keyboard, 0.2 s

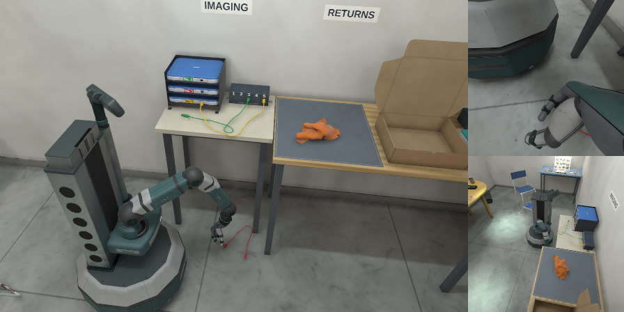R -60 1580 1125, 9 80 -59, -66 49 57, 19, tips 20 6 124, 20 41 116, 6 40 64. Base. Camera 1740, 1 64 77, 100 -2 0

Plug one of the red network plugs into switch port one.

> f18 x1
